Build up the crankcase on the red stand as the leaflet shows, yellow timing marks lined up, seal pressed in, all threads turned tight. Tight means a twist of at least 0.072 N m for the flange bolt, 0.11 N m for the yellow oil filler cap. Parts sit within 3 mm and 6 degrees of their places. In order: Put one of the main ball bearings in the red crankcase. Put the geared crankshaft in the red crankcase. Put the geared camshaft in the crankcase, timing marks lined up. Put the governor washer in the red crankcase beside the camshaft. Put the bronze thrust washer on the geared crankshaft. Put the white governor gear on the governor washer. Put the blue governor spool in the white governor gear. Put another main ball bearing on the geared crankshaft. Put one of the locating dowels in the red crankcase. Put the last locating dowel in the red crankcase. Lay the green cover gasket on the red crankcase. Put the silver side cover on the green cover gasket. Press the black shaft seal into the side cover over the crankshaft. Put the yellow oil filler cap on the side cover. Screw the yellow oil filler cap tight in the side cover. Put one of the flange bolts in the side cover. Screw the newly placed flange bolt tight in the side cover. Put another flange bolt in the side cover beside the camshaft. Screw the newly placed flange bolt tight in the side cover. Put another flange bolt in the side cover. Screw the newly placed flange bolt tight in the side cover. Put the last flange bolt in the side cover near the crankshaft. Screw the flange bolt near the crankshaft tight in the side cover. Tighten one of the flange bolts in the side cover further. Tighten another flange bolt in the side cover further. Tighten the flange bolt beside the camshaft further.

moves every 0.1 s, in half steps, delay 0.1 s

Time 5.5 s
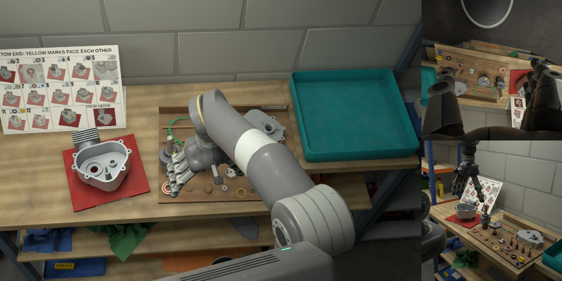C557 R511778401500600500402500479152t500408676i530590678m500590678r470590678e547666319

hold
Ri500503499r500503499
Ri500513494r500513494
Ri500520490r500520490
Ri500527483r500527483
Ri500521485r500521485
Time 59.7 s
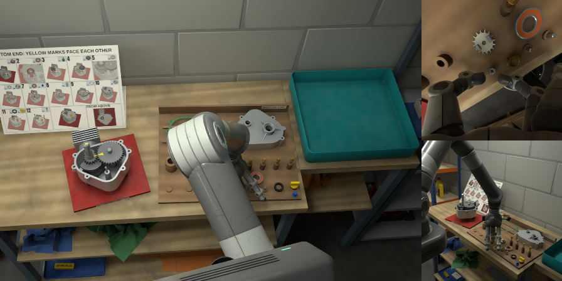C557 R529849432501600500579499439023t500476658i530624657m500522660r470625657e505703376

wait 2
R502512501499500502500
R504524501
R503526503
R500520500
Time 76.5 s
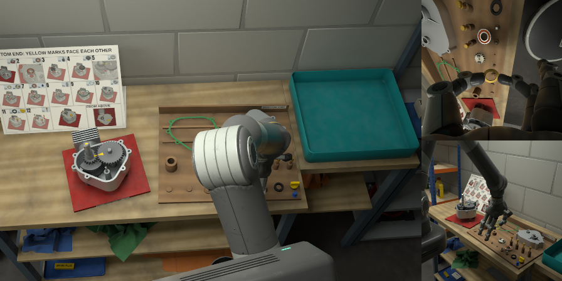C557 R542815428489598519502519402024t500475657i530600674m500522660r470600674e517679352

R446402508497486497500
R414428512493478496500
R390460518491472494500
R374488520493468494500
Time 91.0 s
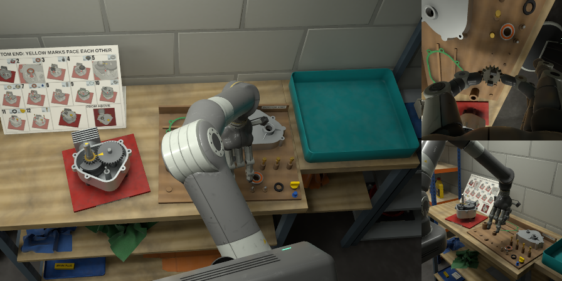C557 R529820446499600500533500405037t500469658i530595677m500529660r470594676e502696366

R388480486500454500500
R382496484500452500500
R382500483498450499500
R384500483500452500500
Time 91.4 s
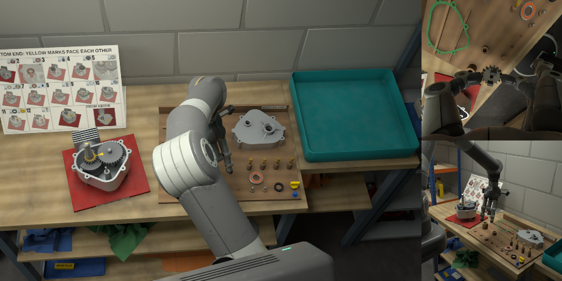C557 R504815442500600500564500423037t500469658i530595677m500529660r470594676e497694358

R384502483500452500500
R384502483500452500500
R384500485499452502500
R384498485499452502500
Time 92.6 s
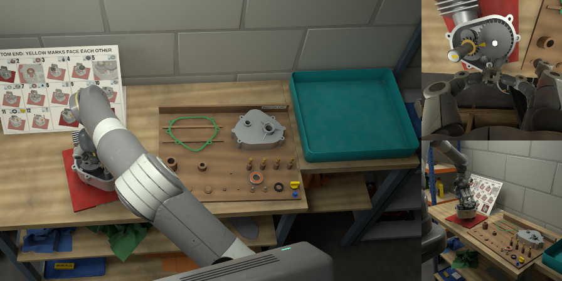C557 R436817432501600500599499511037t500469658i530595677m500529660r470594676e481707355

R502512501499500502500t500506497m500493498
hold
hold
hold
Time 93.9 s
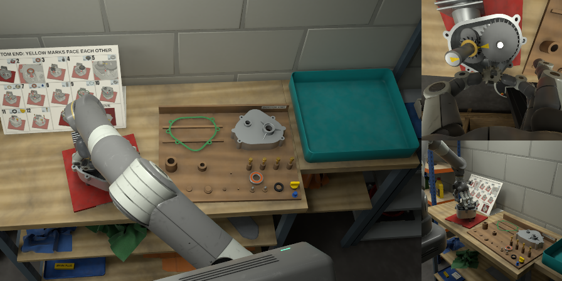C557 R437823432503600505599496513037t500469658i530595677m500529660r470594676e479708353

R500516500
R502514501
R502512501
R500512500
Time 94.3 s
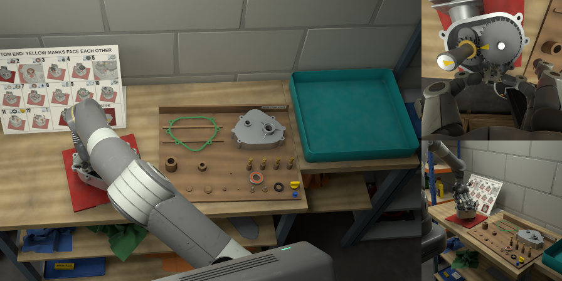C557 R437826432503600505599496513037t500469658i530595677m500529660r470594676e478710354

R500514500
R502514501
R502508501
hold
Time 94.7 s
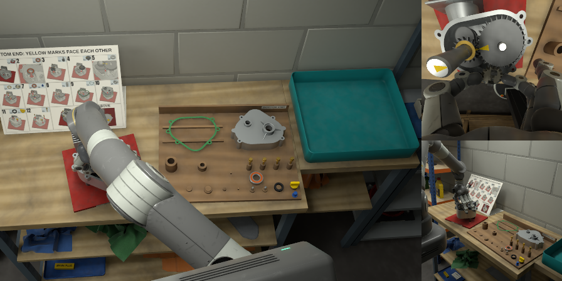C557 R437829432503600505599496513037t500469658i530595677m500529660r470594676e477711354

hold
Rt500502499m500496499
Rt500501500m500499500
Rt500498500m500502500
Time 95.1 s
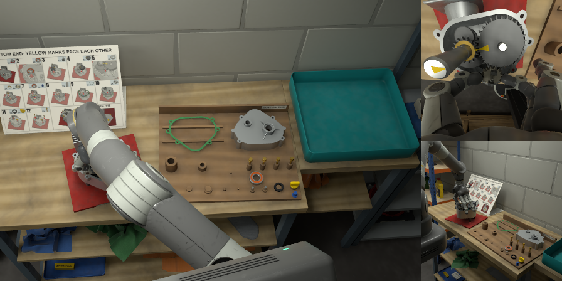C557 R437829432503600505599496513037t500469658i530595677m500529660r470594676e477711354

R500502500t500497500m500503500
Rt500495500m500505500
Ri500512493r500513494
Ri500520488m500502500r500520489
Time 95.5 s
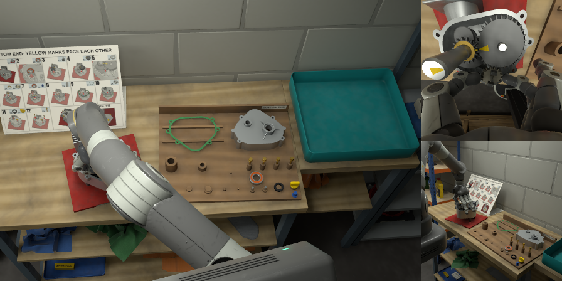C557 R437829432503600505599496513045t500465658i530597675m500533661r470598675e477711354

Ri500522486r500522486
Ri500517488
Ri500510492r500511492
R501490498i500506495r500507494
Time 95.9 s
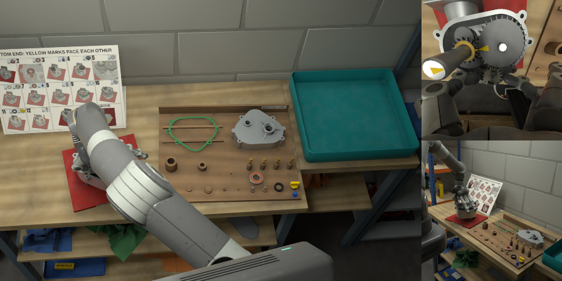C557 R437829432503600505599496513046t500464658i530621660m500534661r470620661e477711354

R501476498
R500464500i500502498r500502498
R501458502r500504496
R502468501
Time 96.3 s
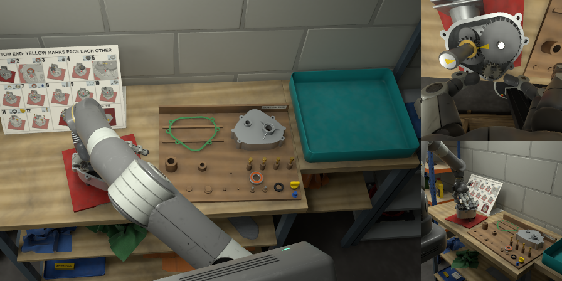C557 R437822432503600505599496513046t500464658i530624657m500534661r470622660e479708353

R500486500
hold
Rr500503497
hold
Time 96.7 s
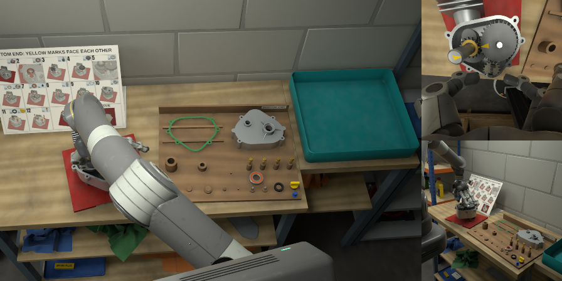C557 R437820432503600505599496513046t500464658i530624657m500534661r470621660e479707352

Rr500503497
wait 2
R521494498t500507500m500493499
R544488498t500510500m500489499
R567488498t500512500m500488500
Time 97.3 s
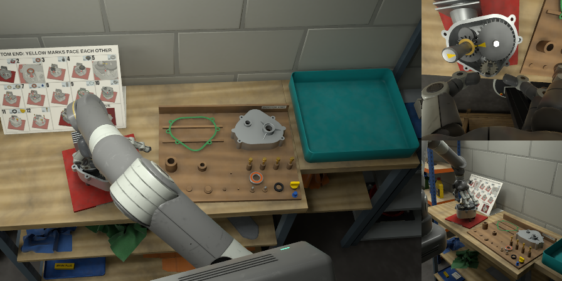C557 R441819432503600505599496513036t500469658i530624657m500528660r470621660e482704352

R585494498498500499500t500501500m500499500
R602498497t500501499i500498502m500498498r500502498
R613498496t500501500i500501500m500495500r500504496
R619498495498502501500t500503500m500496500
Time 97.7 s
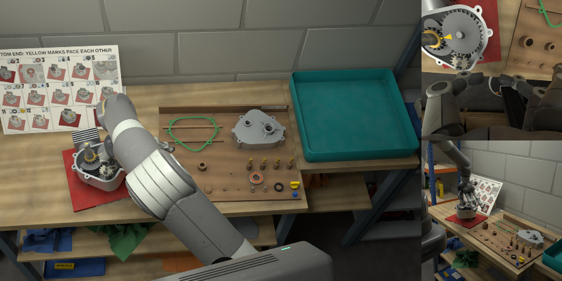C557 R463819431503600505599497513026t500473658i530624657m500523659r470620661e491695351

R621498496t500504500m500496501
R621500498t500504500
R619500497t500504500
R618498495498500499500t500501499i500499501m500497499r500504496
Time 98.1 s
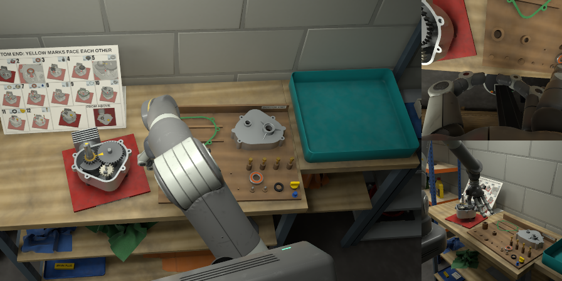C557 R490819430502600504599498513018t500477658i530625657m500519660r470620661e503687353

R619498495t500502500m500499500r500505496
R621500496498500499500t500501499m500498499r500504496
R619500495t500501500m500501500r500503497
R618500495498500499500r500505496
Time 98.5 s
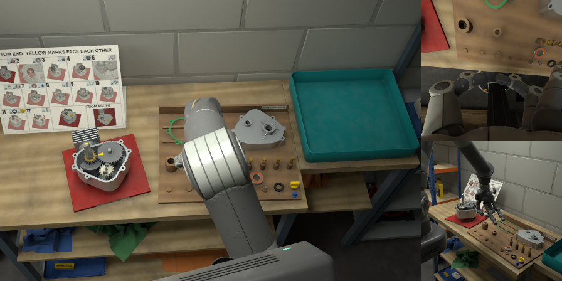C557 R516818429501600503599498513015t500479657i530624657m500517659r470620661e515682355

R619498495i500500499r500503497
R621498496
R619498497498500499500i500501499r500505496
R617500497r500505496
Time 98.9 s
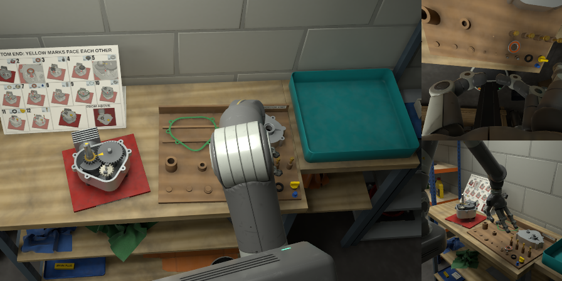C557 R543818429501600502599499513016t500479658i530624657m500518660r470620662e526680359

R618500495498502499500
R619500495r500503497
R619502495498500499500
R615518496r500501499
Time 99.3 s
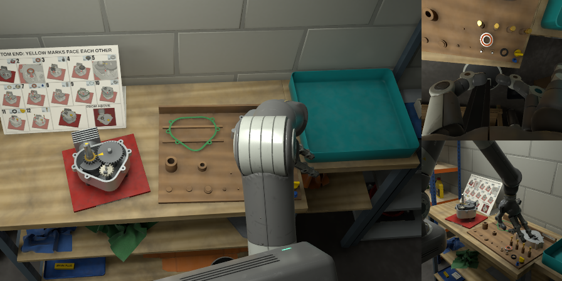C557 R569818428500600500599500513016t500479658i530625657m500518660r470624657e537681364

R604538497
R578568496
R546590498
R521592499
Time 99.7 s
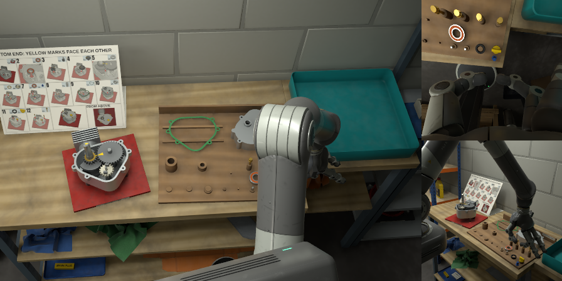C557 R587832427500600499599500513016t500479658i530625657m500518660r470625657e546689377

R504580499
R498560499
R498540499
R498520499
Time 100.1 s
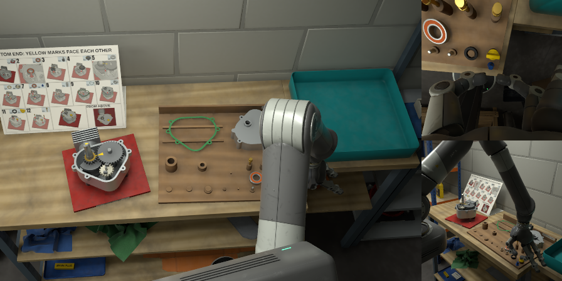C557 R588846427501600499599499513016t500479658i530625657m500518660r470625657e549697385

R498506499
hold
hold
hold
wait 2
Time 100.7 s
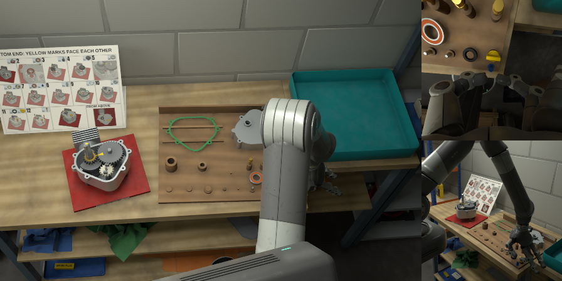C557 R588847427501600500599499513016t500479658i530625657m500518660r470625657e550697385

R499514504499500502500
R498526506
R499530504
R498524501
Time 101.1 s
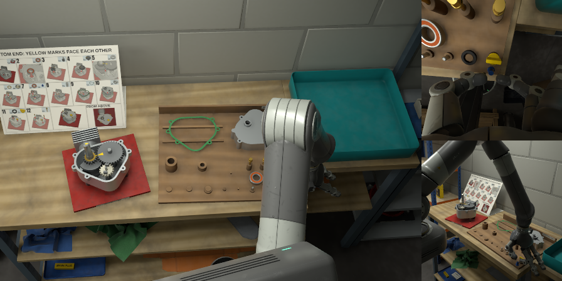C557 R587852428500600500599500513016t500479658i530625657m500518660r470625657e551700388

R498512499
hold
R500500500
hold
Rt500504500m500496500
Rt500505500
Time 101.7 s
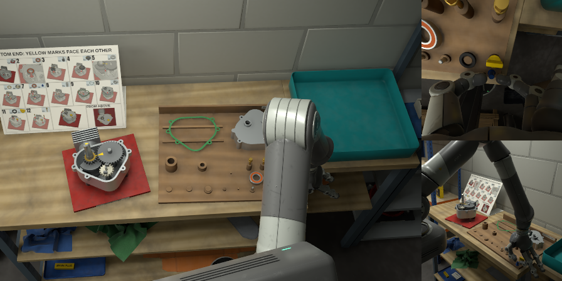C557 R587854428500600500599500513016t500479658i530625657m500518660r470625657e552701389

Rm500496500
Rt500504500m500496500
Rt500503500m500496500
Rt500504500m500496500
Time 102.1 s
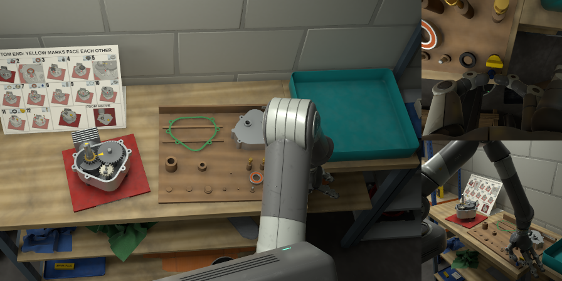C557 R587854428500600500599500513006t500484658i530625657m500513660r470625657e552701389

Rt500499500m500499500
Rt500501499i500497503m500496498r500496503
Rt500502497i500493506m500494496r500493506
Ri500493506m500495497r500493506
Rt500504498i500492506m500494497r500492506
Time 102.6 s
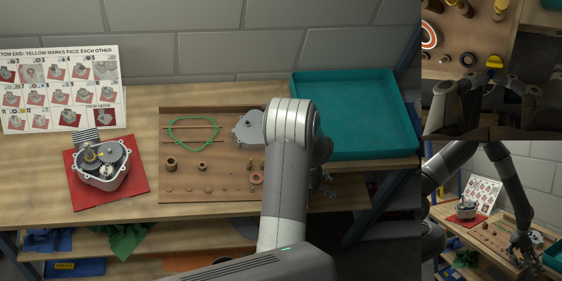C557 R587854428500600500599500513005t500484658i530620661m500512660r470620661e552701389

Ri500492506r500492506
R500498500i500492506r500492506
R500494500i500492505r500492505
R500490500i500492505r500492505
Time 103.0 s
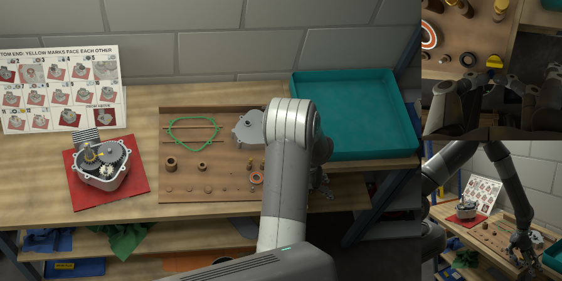C557 R587853428500600500599500513005t500484658i530611668m500512660r470611668e551701389

R501488498i500492505r500492505
R501486498i500492504r500492505
R502482501
R502480501
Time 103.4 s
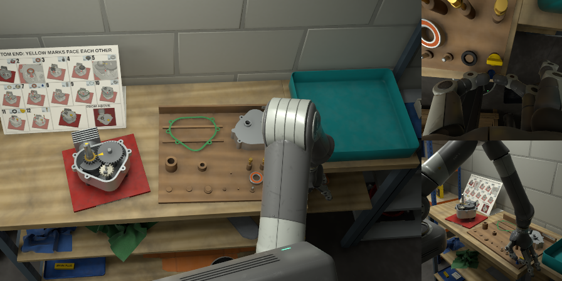C557 R587850428500600500599500513005t500484658i530600674m500512660r470601674e551698387

R500486500i500495502r500499500
hold
hold
Rr500498501
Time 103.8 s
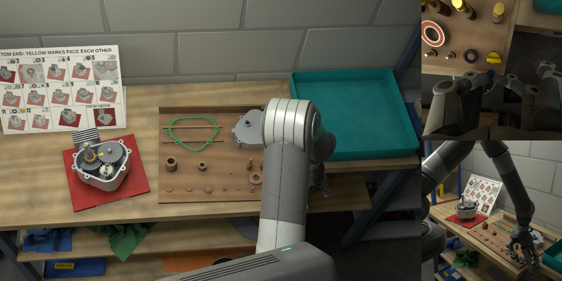C557 R587848428500600500599500513005t500484658i530595676m500512660r470598675e550697386

hold
R496488499
R492468500
R477452502
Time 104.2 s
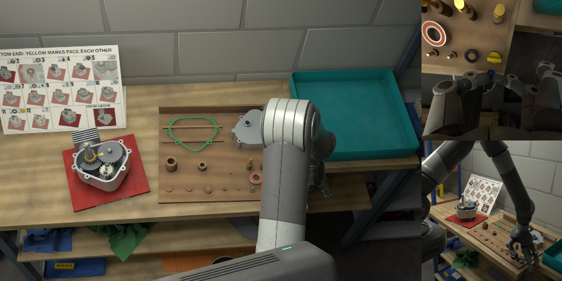C557 R587845428500600500599500513005t500484658i530595676m500512660r470597676e549695384

R452446501
R424452504
R401464504
R389476505498500499500
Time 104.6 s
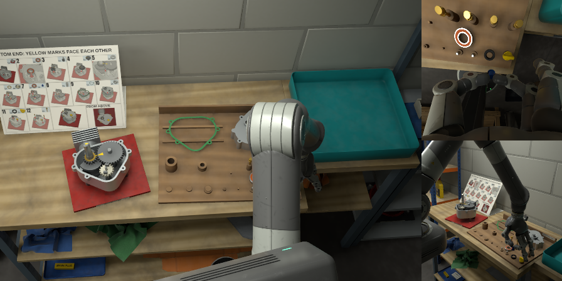C557 R571834429500600500599500513005t500484658i530595676m500512660r470596676e538688375

R383482503
R382482505498500501500
R382482505
R382484505
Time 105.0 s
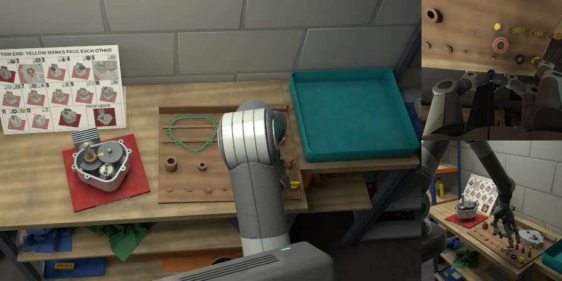C557 R545830429500600499599500513005t500484658i530595676m500512660r470596676e525686368

R382484505
R383482503
R382482505498498501500
R382482505
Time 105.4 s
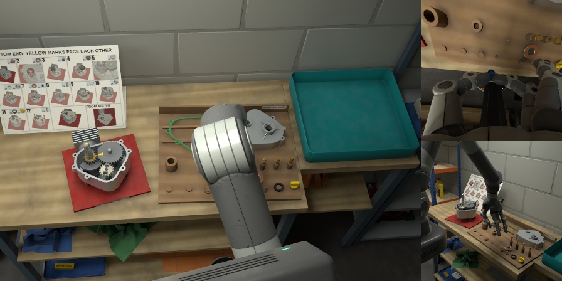C557 R519826430500600498599500513005t500484658i530595676m500512660r470596676e513687362

R382484505
R383484503
R383482503
R382482505
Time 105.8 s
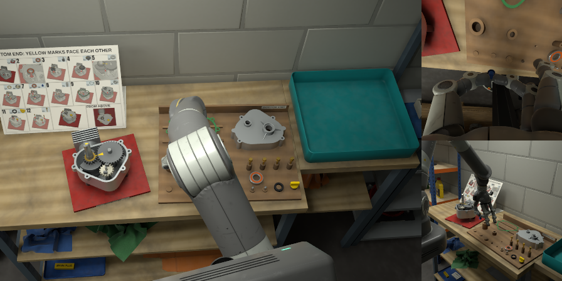C557 R492822431500600498599500513005t500484658i530595676m500512660r470596676e503689358

R382484505
R382482505
R383482503
R385484504498500501500
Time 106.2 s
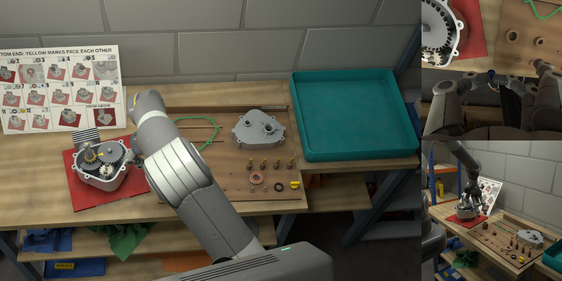C557 R466818432500600498599500513005t500484658i530595676m500512660r470596676e493695355

R387484504
R397488505
R412494505
R433502502
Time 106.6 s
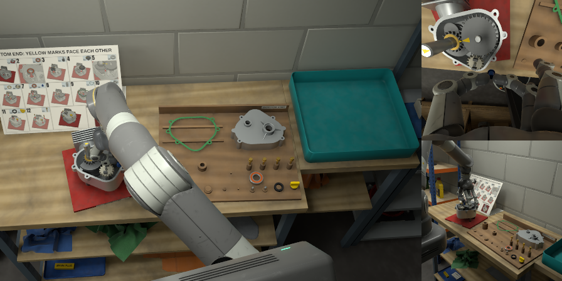C557 R443816433500600497599500513005t500484658i530595676m500512660r470596676e485704356

R456512502
R477514502
R492506500
hold
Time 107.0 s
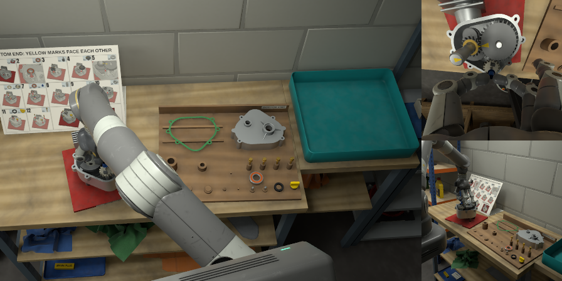C557 R437818433500600497599501513005t500484658i530595676m500512660r470596676e482708357

hold
hold
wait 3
R500508500
R501516498500498500500
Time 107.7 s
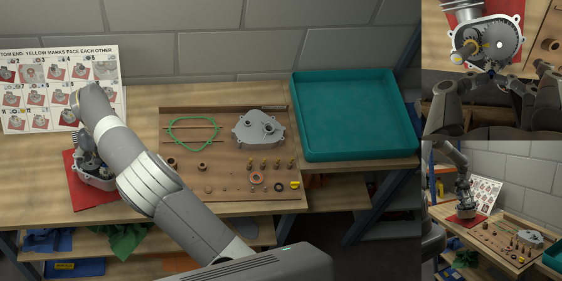C557 R437818433499600497599501513005t500484658i530595676m500512660r470596676e482708357

R502518499
R502514501
R502518501
R500520500
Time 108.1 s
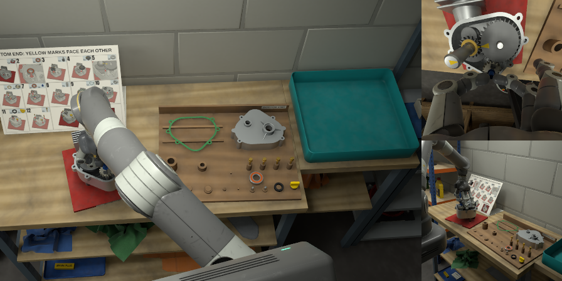C557 R437822433499600497599501514005t500484658i530595676m500512660r470596676e481709358

R500514500
hold
hold
hold
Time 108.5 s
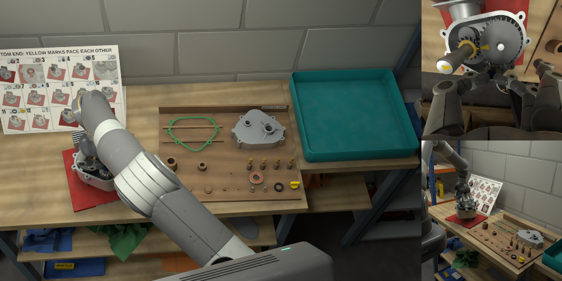C557 R437824433499600497599501514005t500484658i530595676m500512660r470596676e481710358

Rt500503498m500496498r500499500
Rt500501499m500499499r500499500
Rt500499500m500501500r500501500
Rt500497500m500502500r500501500
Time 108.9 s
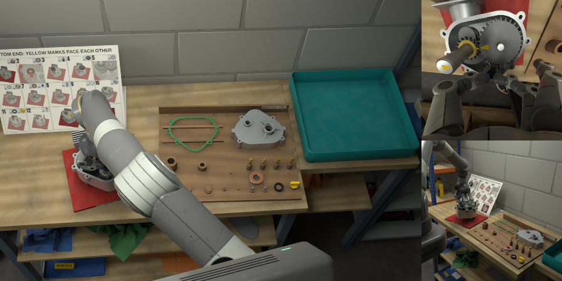C557 R437824433499600497599501514005t500484658i530595676m500512660r470595676e481710358

Rt500496500m500504500
Rt500496500i500512494m500505500r500511494
Ri500520489m500504500r500519488
Ri500520488r500520487
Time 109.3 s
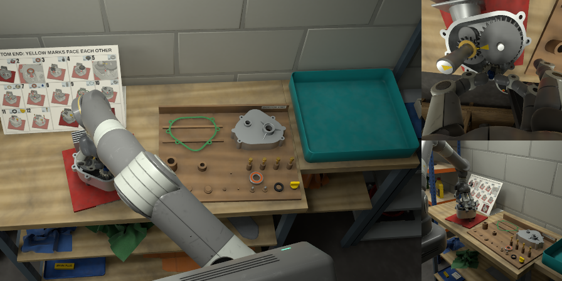C557 R437824433499600497599501514013t500480658i530601673m500517660r470603673e481710358

R500498500i500516489r500514490
R500490500i500511491r500510492
R500482500i500507494
R500478500i500503497r500504496
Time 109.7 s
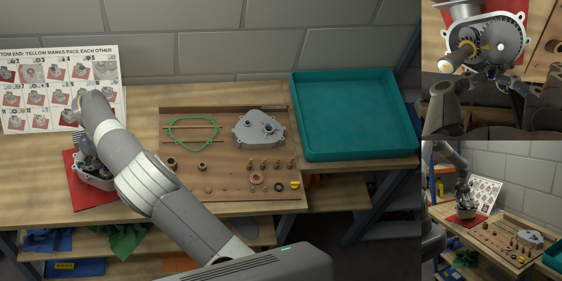C557 R437823433499600497599501514015t500479658i530621660m500518660r470621660e481709358

R502478501i500505496
R502486501
Ri500503497r500501499
hold
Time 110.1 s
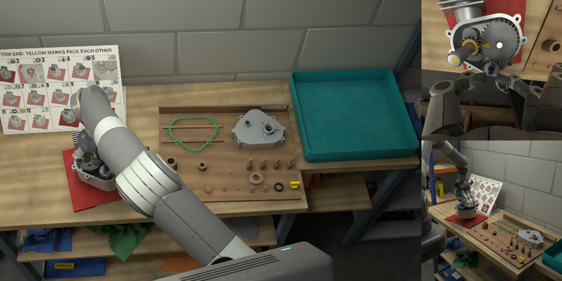C557 R437819433499600497599501514015t500479658i530624657m500518660r470624657e482708357

hold
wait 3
Rt500497503m500503503
Rt500483514m500518513
Rt500459521m500544520
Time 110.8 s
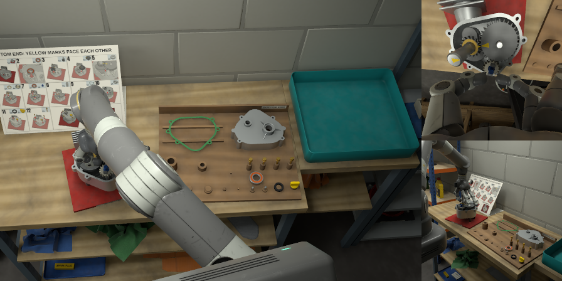C557 R437819433499600497599501514019t500478660i530625657m500520662r470624657e482708357

Rt500442516m500558515
Rt500445504m500551504
Rt500466497m500530497
Rt500483496
